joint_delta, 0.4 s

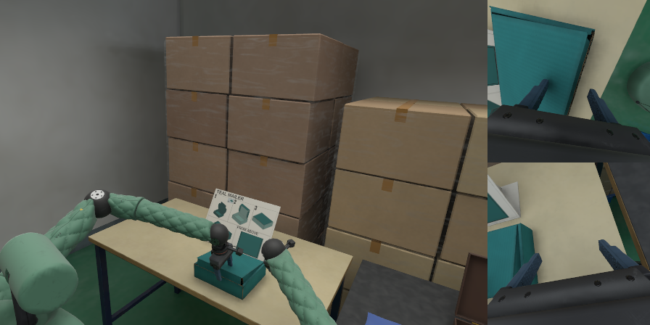R joints 128 89 -112 123 -109 82 54, 655 -584 153, 54 -19 -82, -35 -94 -1, 110. L joints 112 -2 -102 90 97 -73 -18, 686 -329 99, 25 -9 -96, -91 32 -27, 76. Torso joints 445. Base. Camera -418 -616 926, 94 19 -28, 21 -98 5

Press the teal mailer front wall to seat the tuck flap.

L476495497492513489489499
